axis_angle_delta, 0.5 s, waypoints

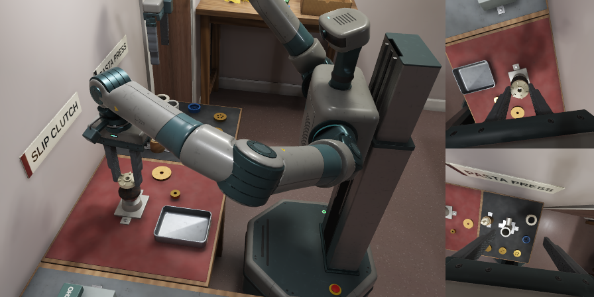R 613 -38 252, 0 0 -100, 0 -100 0, 128. L 610 382 106, 0 0 -100, 99 -15 0, 47. Base. Camera 330 1034 770, 5 -77 -64, -99 -10 4

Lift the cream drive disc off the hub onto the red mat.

right position: 0.0 0.1 0.0; rotation: 0.63 -0.78 -0.06 0.1
left position: -1.7 9.3 -0.1; gripper: 3.8
base: 0.0 0.0 0.0
